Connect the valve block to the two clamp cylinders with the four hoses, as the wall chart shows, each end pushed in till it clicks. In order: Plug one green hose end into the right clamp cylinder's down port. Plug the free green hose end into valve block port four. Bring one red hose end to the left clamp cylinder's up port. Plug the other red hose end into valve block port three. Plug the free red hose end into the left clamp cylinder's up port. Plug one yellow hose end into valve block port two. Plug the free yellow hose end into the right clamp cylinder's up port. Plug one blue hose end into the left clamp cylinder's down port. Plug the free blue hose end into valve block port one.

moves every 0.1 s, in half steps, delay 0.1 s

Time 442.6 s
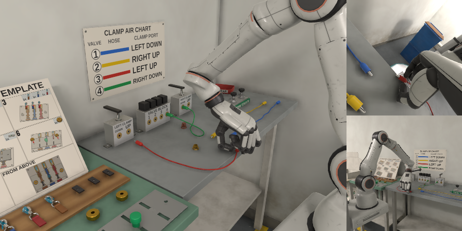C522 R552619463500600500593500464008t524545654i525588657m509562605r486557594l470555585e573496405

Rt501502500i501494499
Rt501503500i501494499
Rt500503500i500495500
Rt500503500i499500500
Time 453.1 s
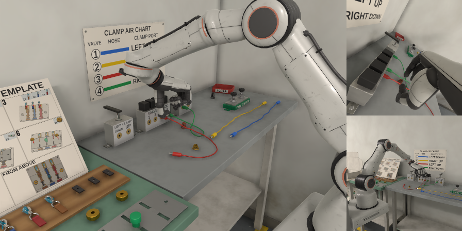C522 R499599505510598516566481573013t525542655i525591656m509563603r486557593l470555584e553507409

R538478407487478506500m500499502
R528486404489474504500
R520494400488470502500
R518500400490470501500
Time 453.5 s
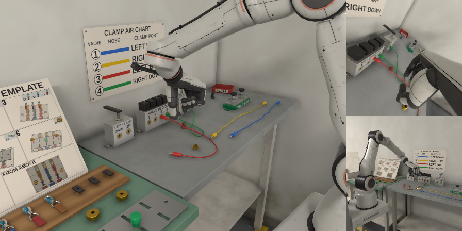C522 R507595484503600509554491584012t525543655i525591656m509562605r486557594l470555585e570494394

R516512406490472501500
R514528413490474501500
R511544428492480501500
R509554446494486500500
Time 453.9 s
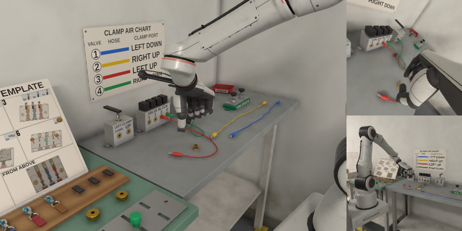C522 R510598463500600503534497594012t525543655i525591656m509562605r486557594l470555585e584489383

R505550465496492499500
R503538478496496501500
R502520489498498501500
R503506497
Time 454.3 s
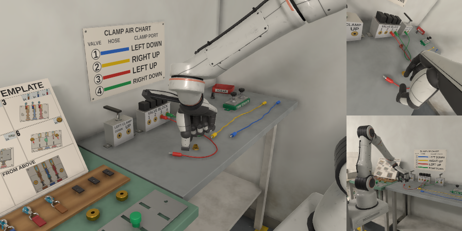C522 R511608454500600500527500596012t525543655i525591656m509562605r486557594l470555585e585488381

hold
hold
R489512506
R476526510
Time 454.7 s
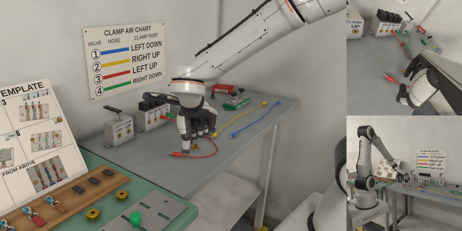C522 R511609454500600500527500596012t525543655i525591656m509562605r486557594l470555585e585488382

R472536512
R476538510498498501500
R484534508
R491528503501500502500
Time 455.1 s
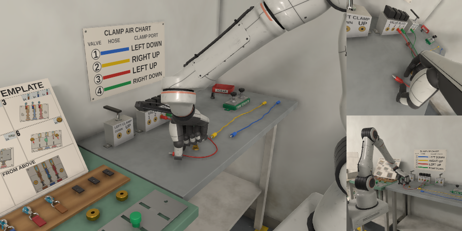C522 R505617456501600499526501596012t525543655i525591656m509562605r486557594l470555585e577490386

R498514501
hold
Rt500504500i500497501
hold
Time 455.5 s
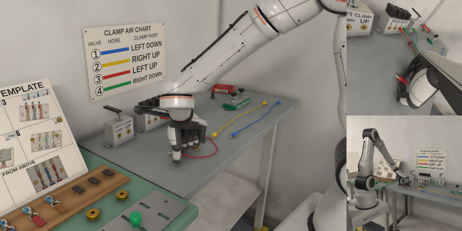C522 R504619457500600500527500596011t524543654i525590655m509562605r486557594l470555585e574491387

Ri500496501
Rt500503500i500496501
hold
Rt500502500i500496501
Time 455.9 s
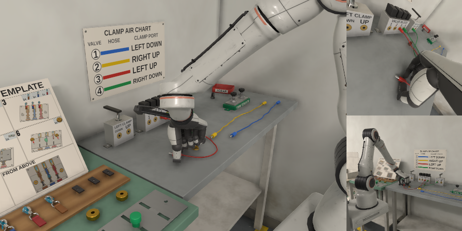C522 R504619457500600500527500596004t524548654i525586656m509562605r486557594l470555585e574491387

Rt500503500i500496501
Ri500496501
Rt500503500i500496501
Rt500499500i500501501
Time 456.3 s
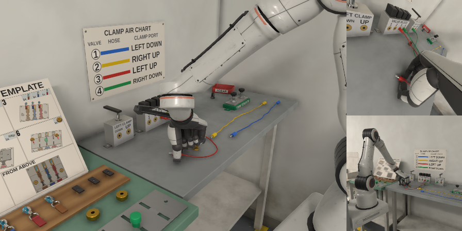C522 R504619457500600500527500596000t524550655i526582656m509561605r486557594l470555585e574491387

Rt502510495i502491495m500500498r500500498l500500498
Rt503521489i504481489m500500495r500500496l501500496
Rt504528484i505475484r500500496
Rt504526485m500500495r500500496l501501496
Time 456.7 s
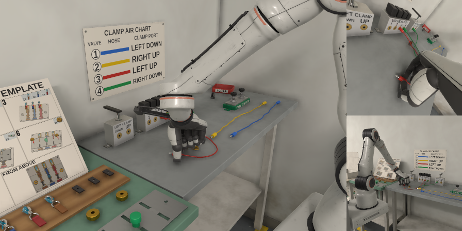C522 R504620457500600500527500596000t525553653i526580654m509562601r486557591l470555582e574491387

Rt504527485i505475485m500500496r500500496l501501496
Rm500500496r500500496
Rm500500496r500501496l500501497
Rm500500496r499501496l500501497
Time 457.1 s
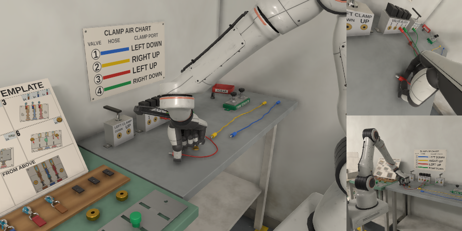C522 R504620457500600500527500596000t524554653i527580655m509562596r486557586l471556578e574491387

Rm500500496r499501496l500501497
R504490499m500501496l500501497
R504472501r500502498
R510444503500504500500i505475484m500502498r500502498l500501498
